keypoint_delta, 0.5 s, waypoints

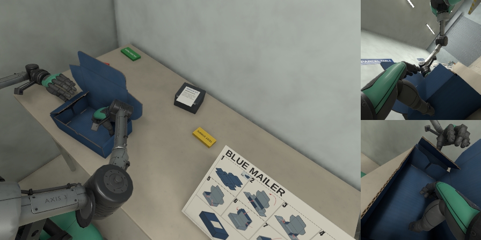R -229 759 549, -2 100 -2, -80 -1 61, 79, tips 15 -2 124, 21 93 125, 4 90 124, -13 95 122, -27 93 108. L -369 663 619, 80 48 -36, -34 86 39, 96, tips 15 12 123, 21 -104 125, 4 -106 125, -13 -106 121, -27 -101 104. Base. Camera 775, 10 76 64, 99 -13 0

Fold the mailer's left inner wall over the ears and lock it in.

R501513497501500499500501499t500502500i500501500m501503501r500500500l500503499 L508500496500500500500500500t500498501i500498499m500507500r500505500l499505503 B500500500
